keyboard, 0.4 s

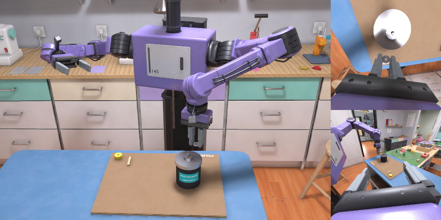R -369 478 1271, 72 12 -68, -66 -18 -73, 94. L 89 639 965, 0 100 0, -91 0 42, 23. Camera 773, -1 47 88, 100 3 0

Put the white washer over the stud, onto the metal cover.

L> a18 r3 s36 x3
